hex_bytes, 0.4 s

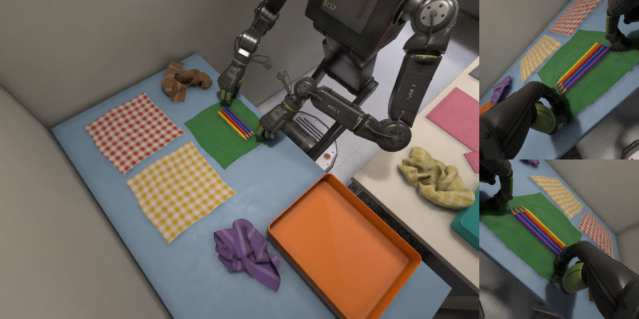R 12 816 703, 0 100 -1, -63 -1 -77, 16, tips 16 34 123, 23 65 124, 6 64 124, -10 40 64, -21 39 58. L 146 816 547, 1 100 0, 86 -1 51, 14, tips 16 -35 122, 23 -64 125, 6 -63 124, -10 -40 64, -22 -40 58. Base. Camera 830, 5 88 46, 100 -5 0

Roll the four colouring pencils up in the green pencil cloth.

7F7844800800800800FFF80C8477E18017BD7F18017C97E78017FF7DD7FC8017EE7F97BF7FD800800800FFD8027C97F980482A7F380082D7F48018017DE8057FF7D9800800800
